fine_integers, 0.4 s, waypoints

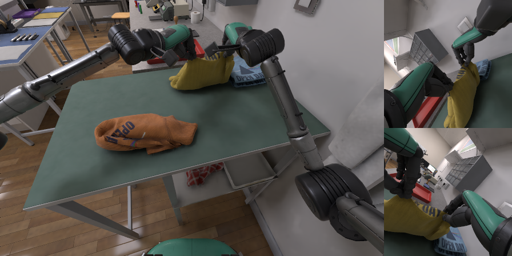R 673 -112 1062, 61 5 -79, 79 8 61, 0, tips 14 37 125, 20 52 126, 4 52 126, -13 47 122, -27 49 109. L 639 0 1062, 48 -39 -79, -61 50 -62, 0, tips 14 -44 124, 21 -50 125, 1 -51 127, -13 -47 121, -28 -49 109. Base. Head 0 42. Camera 139 0 1289, 65 0 -76, 0 -100 0
67308,-11232,106180,17536,19414,6569,1,1442,3695,12494,2043,5209,12614,396,5184,12574,-1274,4707,12195,-2718,4931,10944,63918,35,106214,-11625,24706,-8497,0,1415,-4398,12405,2109,-4954,12538,116,-5057,12704,-1271,-4685,12116,-2795,-4877,10874,0,0,0,-6,7321

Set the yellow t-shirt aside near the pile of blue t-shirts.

60082,-13195,98117,18431,20398,5198,0,1948,7110,10862,1924,3116,11659,460,4276,12030,-1272,4694,12188,-2713,4928,10945,56697,-1928,98135,-12144,25773,-6607,0,1940,-7424,10846,1908,-3169,11735,474,-3820,12046,-1269,-4672,12110,-2790,-4874,10875,-4,18,5,-6,7340
